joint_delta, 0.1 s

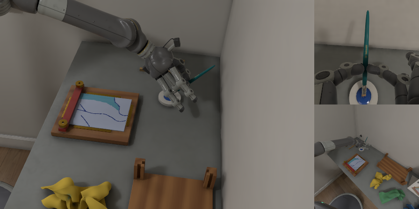R joints -42 65 -61 76 43 22 93, 910 5 86, 71 -35 -61, -41 -91 4, 4, tips 0 -18 158, 30 100 174, 0 10 160, -30 100 174. Torso joints 630. Base. Camera 474 -864 905, 26 67 -69, 95 -30 6

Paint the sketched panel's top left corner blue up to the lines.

R496490493501493510497496t500503498i500500500m500495497r500500500 B500500500
